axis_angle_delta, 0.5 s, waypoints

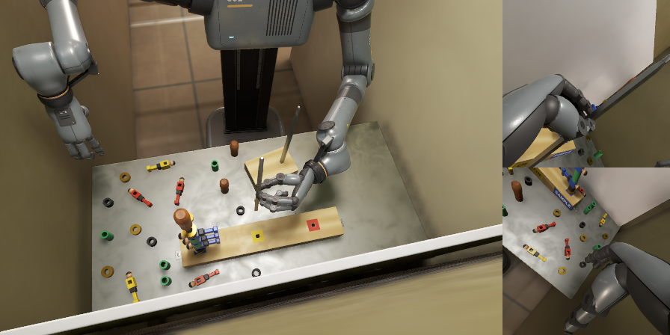R 324 -459 249, -37 -14 -92, 91 15 -39, 96, tips 17 -13 122, 29 106 123, 6 107 125, -18 107 121. L 529 -36 253, -10 -99 -3, -99 11 -5, 4, tips 16 -36 123, 24 -57 125, 6 -56 123, -13 -42 57. Camera 770 -117 949, -40 8 -91, 10 99 4

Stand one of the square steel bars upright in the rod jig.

right position: 0.0 0.0 0.0; thumb: 0.0 0.0 0.0; index: 0.0 0.0 0.0; middle: 0.0 0.0 0.0; ring: 0.0 0.0 0.0
left position: 6.5 0.3 -2.5; rotation: -0.06 0.04 1.00 15.3; gripper: 0.0; thumb: 0.4 -1.9 -0.7; index: -0.1 1.1 -0.5; middle: 0.0 0.7 -0.3; ring: 0.0 0.1 0.0
